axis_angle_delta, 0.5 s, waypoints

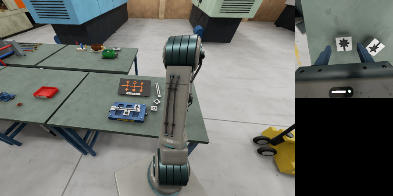R 322 -258 61, 0 -1 -100, 95 -30 0, 66. Base. Camera -3 118 735, 64 -28 -72, -40 -92 0

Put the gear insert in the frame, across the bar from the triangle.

position: 0.1 -0.2 -3.2; rotation: -0.27 -0.65 -0.71 0.6
base: 0.0 0.0 0.0
